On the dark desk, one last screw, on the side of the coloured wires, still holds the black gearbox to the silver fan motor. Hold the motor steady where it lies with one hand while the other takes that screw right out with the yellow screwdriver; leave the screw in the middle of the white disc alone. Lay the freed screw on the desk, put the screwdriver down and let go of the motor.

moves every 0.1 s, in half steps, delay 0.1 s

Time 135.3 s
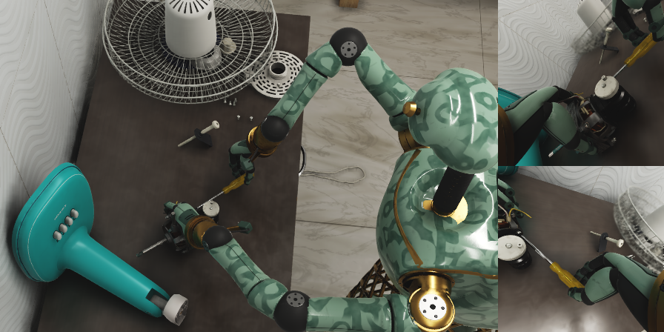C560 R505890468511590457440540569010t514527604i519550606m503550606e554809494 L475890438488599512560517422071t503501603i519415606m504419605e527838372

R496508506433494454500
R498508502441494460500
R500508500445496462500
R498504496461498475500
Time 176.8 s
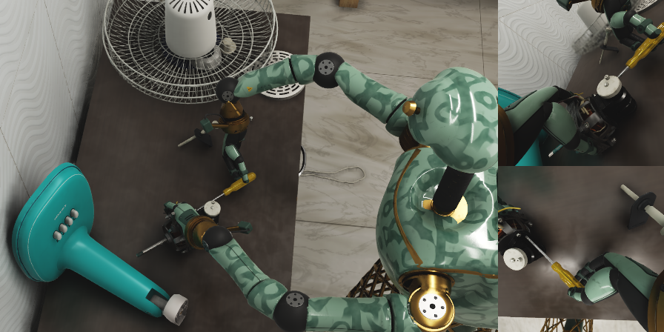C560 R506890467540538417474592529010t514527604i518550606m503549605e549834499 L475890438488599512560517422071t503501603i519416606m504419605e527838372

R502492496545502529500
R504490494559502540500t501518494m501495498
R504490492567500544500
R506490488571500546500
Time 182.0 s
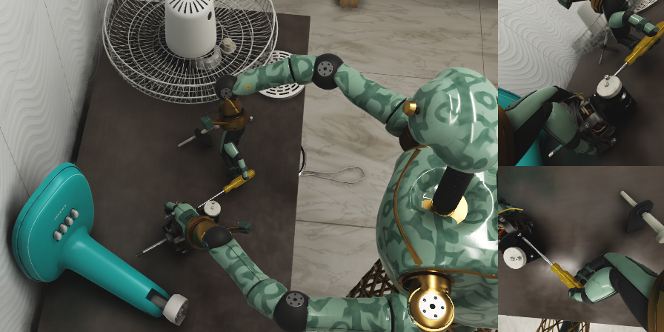C560 R505890468543538418469591526010t513527605i518550606m504549605e548835499 L475890438488599512560517422071t503501603i519416606m504419605e527838372

R500498496
R500498496
hold
hold
hold
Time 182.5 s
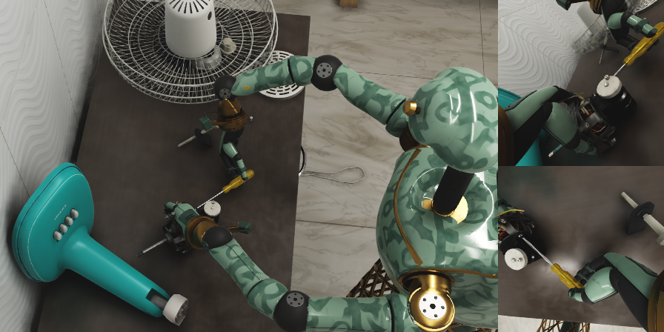C560 R505890468543538418469591526010t513527605i518550606m504549605e548835498 L475890438488599512560517422071t503501603i519416606m504419605e527838372

hold
R500500496
R498500494504500502500
R498496494523500517500
R500492494543502531500e529446527
R502488492555502544500t505518493e531432519
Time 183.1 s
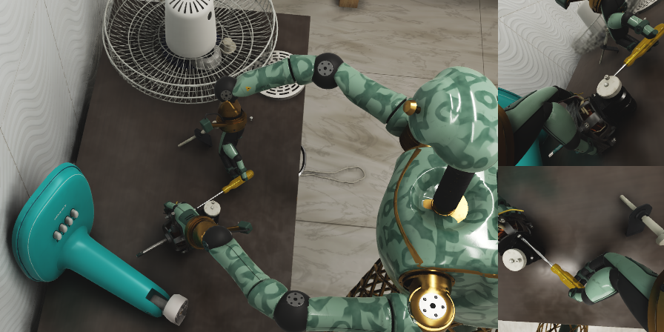C560 R504890468541546421465588533010t512527605i517550606m504550605e549832499 L475890438488599512560517422071t503501603i519416606m504419605e527838372

R504488490562500550500
R504490488545500537500
R500494490517500517500
R498498496
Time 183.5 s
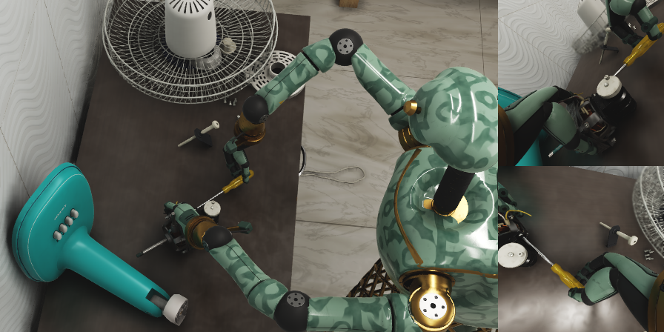C560 R505889468521582447443554562010t513527604i517550606m504550605e555817500 L475890438488599512560517422071t503500603i518415606m503419605e527838372

hold
R498498496500500502500
hold
hold
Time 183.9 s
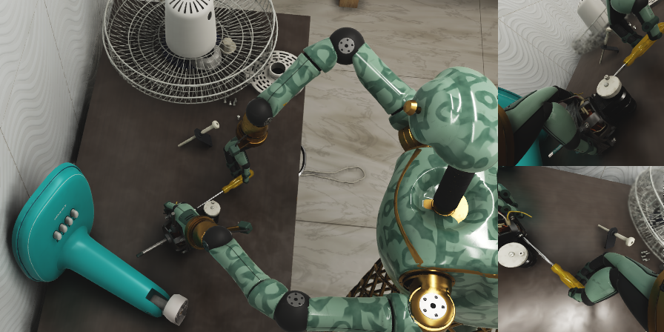C560 R505889468519583448443552563010t513527604i517550606m504550605e555816500 L475890438488599512560517422071t503501603i518416606m503419605e527838372

R502498492529500521500
R506496488557502542500
R508492486562500548500e477446413
R506494486557500546500e469478417
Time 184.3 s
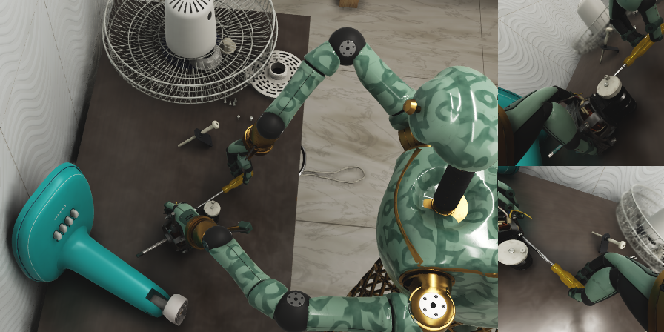C560 R505889468505594467437529572010t513527604i517550606m504550605e554809492 L475890438488599512560517422071t503501603i518415606m503419605e527838372

R502496490535500531500 L506508500
hold
hold
hold
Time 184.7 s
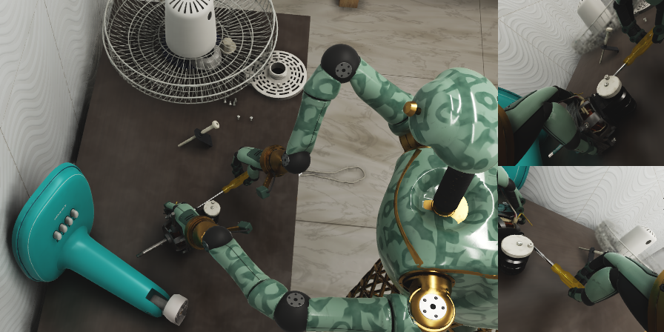C560 R505889467484598494434494575010t513527604i517550606m504549605e550805481 L475890438488599512560517422071t504501603i518416606m503419605e527838372

hold
R502500498
R504500500
hold
hold
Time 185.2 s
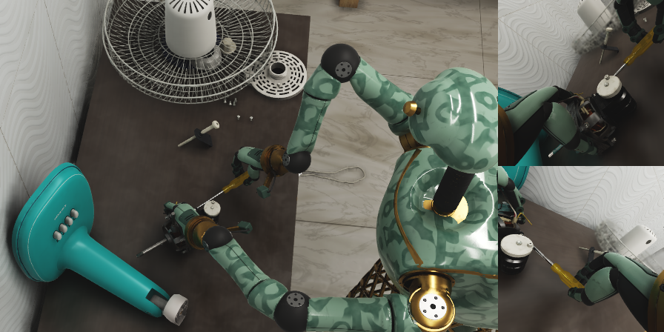C560 R505889468484598493434494575010t513527604i518550606m504549605e550805481 L475890438488599512560517422071t504501603i519416606m503419605e527838372

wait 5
R502500500
hold
hold
R502500500
R502500502498500498500
R500500504482500485500
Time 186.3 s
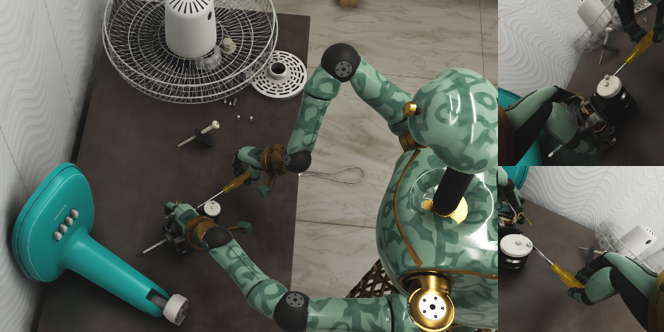C560 R505889468484598493434494575010t514527604i518550606m504549605e550805482 L475890438488599512560517422071t504501603i519416606m503419605e527838372

R498502506465500473500
R498502506457500469500
R496502506457498469500
R496504504459498469500
